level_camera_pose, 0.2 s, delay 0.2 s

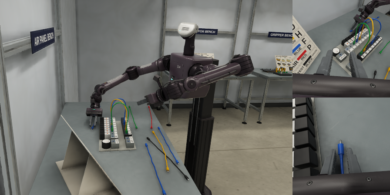R -342 717 1599, 2 68 -73, -100 0 -2, 21. L -1 396 1193, -69 47 54, 61 0 79, 33. Base. Camera 742, 2 30 95, 100 -5 0
R414679650502568427400500498021 L500599548431547554561500579033 B500500500

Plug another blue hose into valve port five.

R415681647501568427400500498021
